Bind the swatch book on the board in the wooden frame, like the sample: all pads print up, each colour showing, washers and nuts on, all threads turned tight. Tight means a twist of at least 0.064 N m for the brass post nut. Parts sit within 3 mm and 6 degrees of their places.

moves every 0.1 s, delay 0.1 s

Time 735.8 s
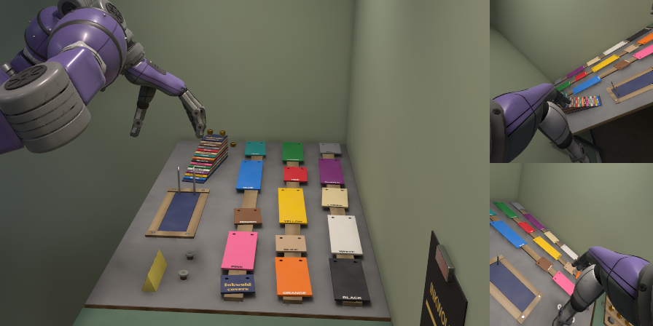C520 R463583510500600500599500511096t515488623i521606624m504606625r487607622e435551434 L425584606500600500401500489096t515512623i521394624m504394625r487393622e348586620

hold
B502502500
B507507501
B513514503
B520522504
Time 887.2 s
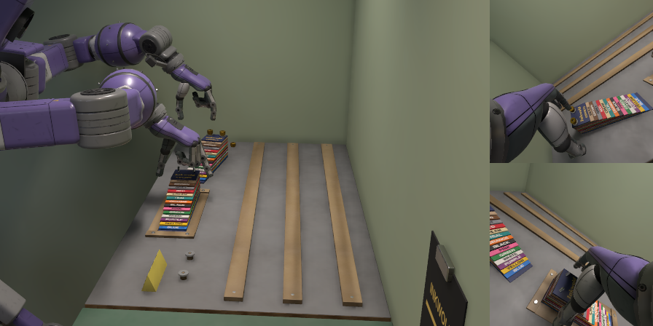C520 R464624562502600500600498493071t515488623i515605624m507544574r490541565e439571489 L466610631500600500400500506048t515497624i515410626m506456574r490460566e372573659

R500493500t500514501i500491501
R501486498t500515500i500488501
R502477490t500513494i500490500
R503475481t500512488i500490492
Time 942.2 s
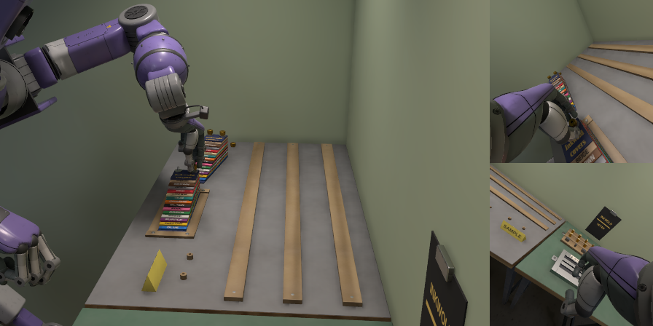C520 R423610420500600500600500493016t517525607i517569608m506544574r490540566e327579414 L469621566500600501484501401018t515470624i524436626m507436626r490460566e437548604

L500501500500456501500e495469458
L501499499500464499500e490463453
L501497499500479499500e492478470
hold
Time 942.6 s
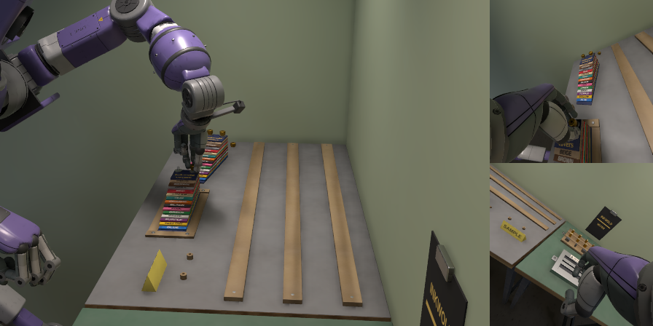C520 R423610420500600500600500493016t517525607i517569608m506544574r490540566e327579414 L469621566499600502548502412018t515470624i524436626m507436626r490460566e436538587

hold
L500500501500500500500
L500500500
Lt500499501i500504500m499503500
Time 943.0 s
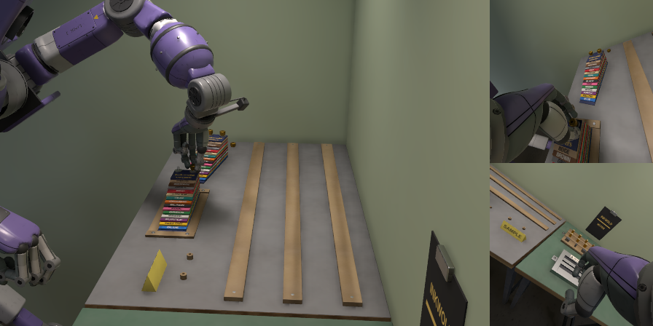C520 R423610420500600500600500493016t517525607i517569608m506544574r490540566e327579414 L469620566499600502554502416018t515470624i524436626m507436626r490460566e436536584

L500501500500501500500t500496501i500507500m499506500
L499501500500502500500t500496500i500507499
L499501500500503500500t500494499i500508499m500506499
L500500499500504500500t500494499i500502499m500500499e501503506
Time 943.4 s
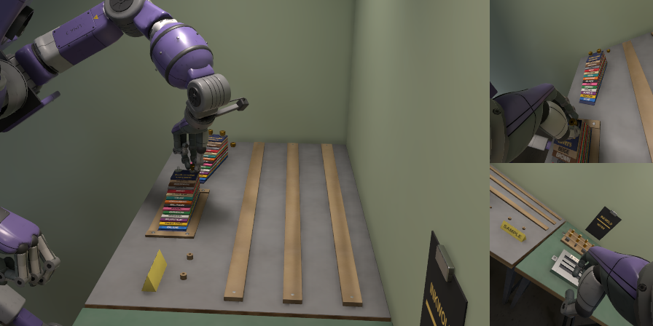C520 R423610420500600500600500493016t517525607i517569608m506544574r490540566e327579414 L469621566499600502553502415011t515467625i524441626m506440626r490460566e435536584

L500500499500512500500t500498499i499502499m500502499e502505511
L500500500500522501500t500494498i499504498m500504498r500500499e501505517
L499500500500536501500t501492497i498507498m500507498r500500497e501508526
L499500500499548500500t501490497i499508498e499510534
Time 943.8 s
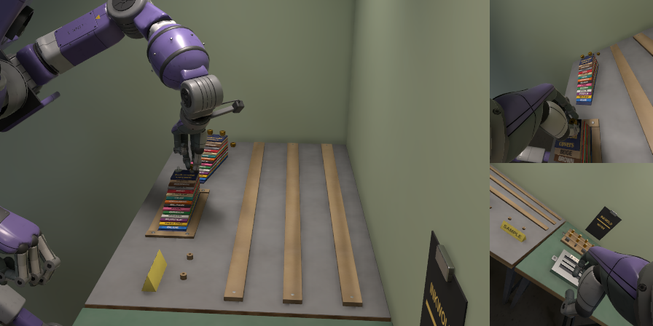C520 R423610420500600500600500493016t517525607i517569608m506544574r490540566e327579414 L469621566499600502537502407008t515465624i524442626m506441625r490460566e436538588

L499500500499553500500t500490497r500500497e496509537
L499500500500555500500r500500497e493511541
L500500500500554499500e490514545
L500500500499555499500r500500497e485519551
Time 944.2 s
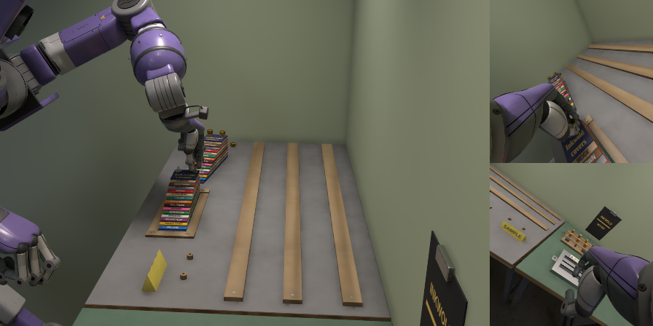C520 R423610420500600500600500493016t517525607i517569608m506544574r490540566e327579414 L469621566500600502464502407006t516464624i525443626m506443625r490460562e435542604

L500500500499556500500e480525555
L500500500500555500500r500499497
L500500500500556500500
L500500500500556500500e464524548
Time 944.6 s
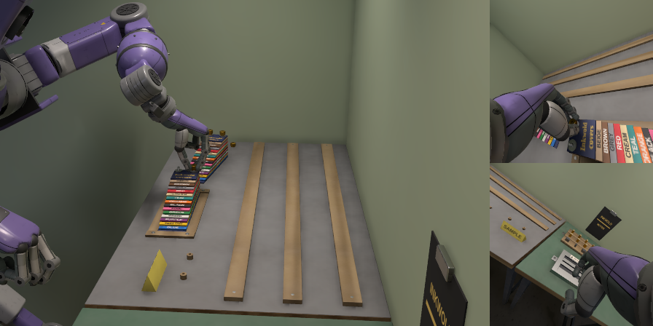C520 R423610420500600500600500493016t517525607i517569608m506544574r490540566e327579414 L469621566501600501408501462006t515464624i524444626m506443625r490459559e426551626

L500500500500552500500r500499498
L500500501499549500500
L500500500499546500500
L500500500500542500500
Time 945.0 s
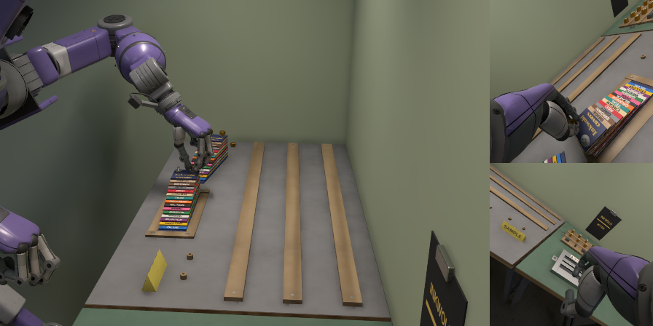C520 R423610420500600500600500493016t517525607i517569608m506544574r490540566e327579414 L469621566501600500407500538006t515465624i524444626m506443625r490458556e413559642

L501500500500541500500
L501500500500540500500
L501499500499541499500e510522497
Re500500499 L501500500499543500500e516527493
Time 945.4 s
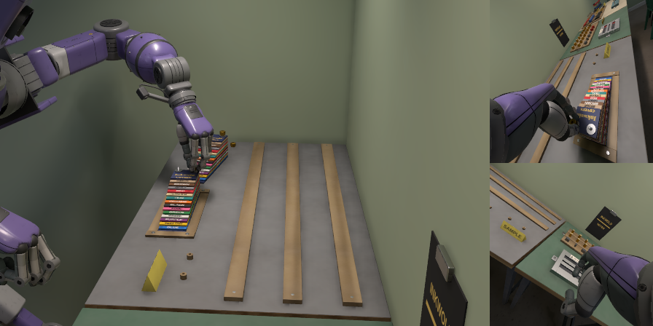C520 R423610420500600500600500493016t517525607i517569608m506544574r490540566e327579414 L469621566500600500444500583006t515465624i524444626m506443625r490458556e411562644

L500500500500548500500
L500500500500554500500
L501500499500557500500
L501500499500556500500e535502462
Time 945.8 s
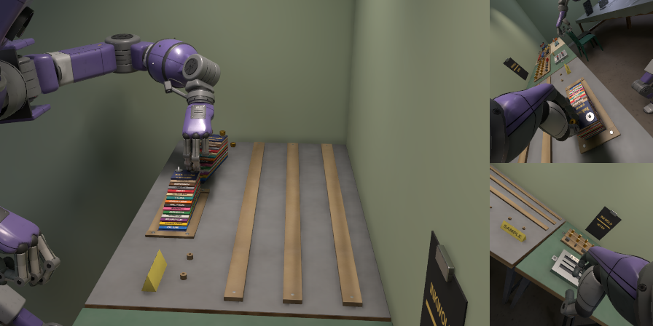C520 R423610420500600500600500493016t517525607i517569608m506544574r490540566e327579414 L469621566500600499511501599006t516465624i525444626m506443625r490458556e420571638

L500500499501556500500
L500500499501556500500e532494454
L500500499501555500500
L500499499502556499500e523492456
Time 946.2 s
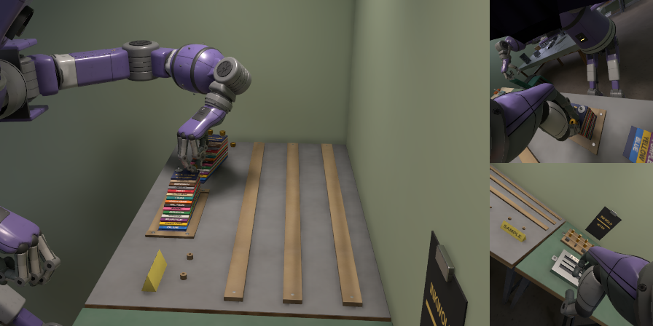C520 R423610420500600500600500493016t517525607i517569608m506544574r490540566e327579414 L469621566499600498579502561006t516465624i525444626m506443625r490458556e434571622

L500499498502556499500e517479458
L500499498502557499500e512470462
L500499499501557499500e506470469
L500500499502554500500e503477476
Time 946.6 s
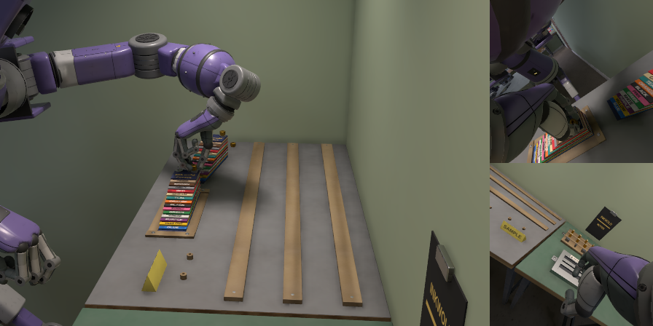C520 R423610420500600500600500493016t517525607i517569608m506544574r490540566e327578414 L470621566499600499599501485006t516465624i525443626m506443625r490458556e441564605

L500499499502546500500
L500499499501536499500e499490495
L500499500501521499500i497508497m500503498r500499500
L500499500
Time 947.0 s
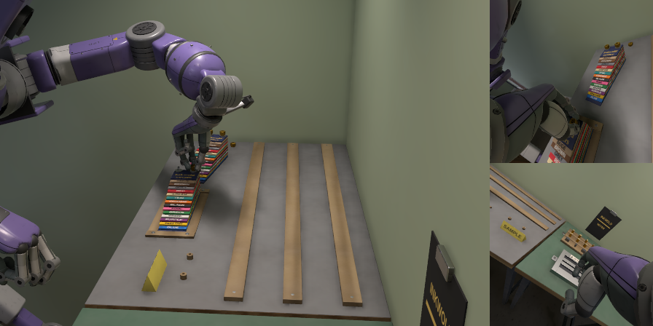C520 R423610420500600500600500493016t517525607i517569608m506544574r490540566e327578414 L469621566498600500568502427006t517464624i525443626m506443625r490458556e441558599

hold
hold
L500499500501493499500t499494498i499506498m500503499
L500499500501483499500t500498500i500502500m500501500
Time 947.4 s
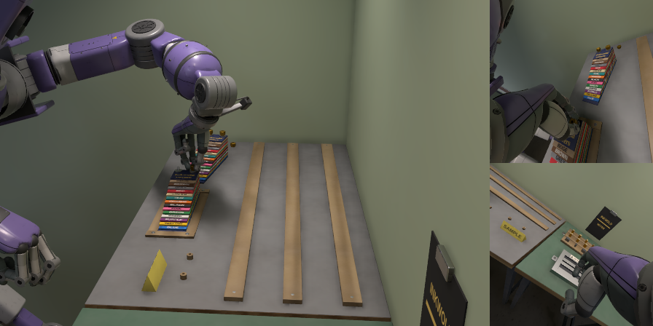C520 R423610420500600500600500493016t517525607i517569608m506544574r490540566e327579414 L469621566498600501563502423006t516464624i524443626m506442625r490457556e441557599

L501499500501468499500t500501500i500499500m500499500e500505503
L501499500501455499500t500501500i500498500m500499500e499505507
L501500501500448499500t500502499i499498499m500498499
L500500501500447500500t500503500i499498500m500498500e494503521
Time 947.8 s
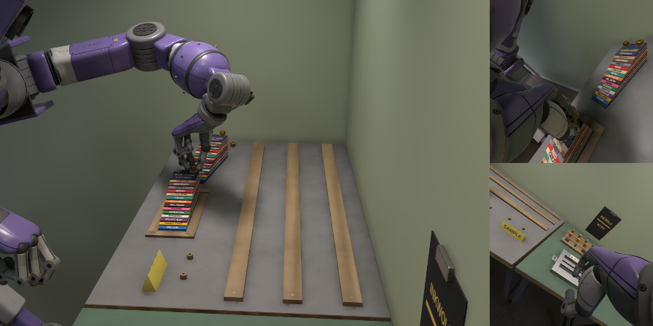C520 R423610420500600500600500493016t517525607i517569608m506544574r490540566e327578414 L469621566499600501590502456010t516465624i524440627m506440626r490457556e441559600

L500500501500448500500t500505500i499495499m500496499r500501502
L500499501500448500500r500501505
L499500502500447500500t499502500i500497499m500498500r500501505e482499539
L499500502500447500500i501500500r500501505
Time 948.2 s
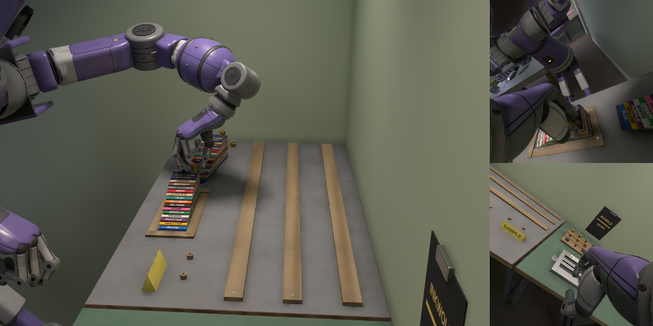C520 R423610420500600500600500493016t517525607i517569608m506544574r490540566e327578414 L470621566499600500595501531018t516469624i523436626m506437625r490458558e438561612

L499500501500448500500i500501500r500501505
L499500501499447500500r500501505
L499500501500447499500
L499500501500447499500
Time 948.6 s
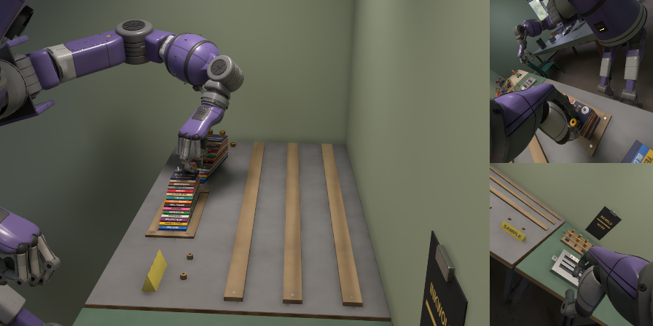C520 R423610420500600500600500493016t517525607i517569608m506544574r490540566e327579414 L469621566499600499546501589019t515470624i524436625m506436625r490459564e427560629

L498500500500449499500e467490528
L498500500499452499500
L499500500499457500500
L499500499499463500500e486489507
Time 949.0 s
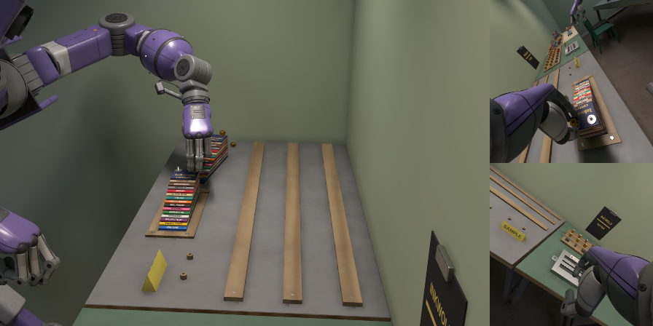C520 R423610420500600500600500493016t517525607i517569608m506544574r490540566e327579414 L469621566500600500473501596019t515470624i524436625m506436625r490459566e414557641

L499500499500466500500e492498505
L498500499500465500500e496505504
L499500499500463500500e502512502
L501499499500462500500e509516498
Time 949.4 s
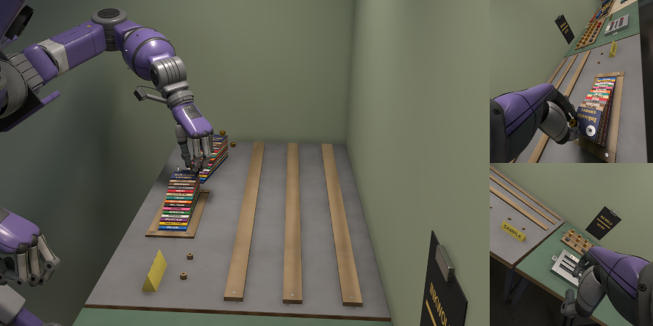C520 R423610420500600500600500493016t517525607i517569608m506544574r490540566e327579414 L469621566501600499428501570019t515470624i523436625m506436625r490459566e410555643

L502499500500456500500e517512491
L501500500500450499500
L501500499500447499500
L501500498500447500500e537486459
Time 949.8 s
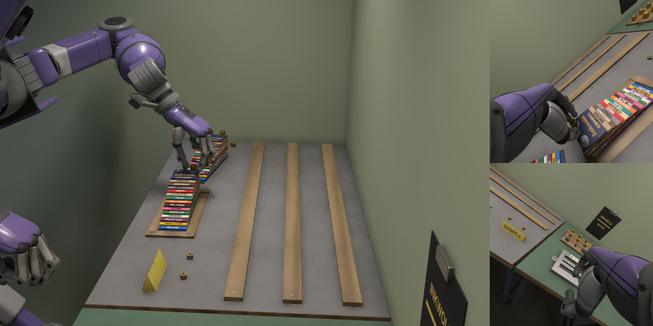C520 R423610420500600500600500493016t517525607i517569608m506544574r490540566e327579414 L469621566501600500401501514019t515470624i523436625m506436625r490459566e416559640

L501500499501447500500e536483453
L500500499501447500500e532487451
L500500499501447501500e527492454
L500500499501447501500e521488454
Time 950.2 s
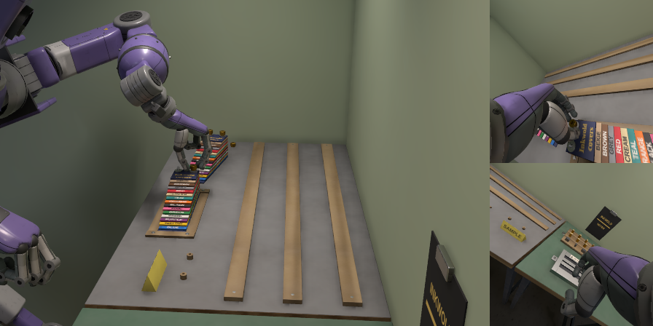C520 R423610420500600500600500493016t517525607i517569608m506544574r490540566e327579414 L469621566502600500420501441019t515470624i523436625m506436625r490459566e431554622

L500500500501447501500e515484455
L501500500501447500500e510483458
L501499500501448500500e507487464
L500500500501449501500e503485467
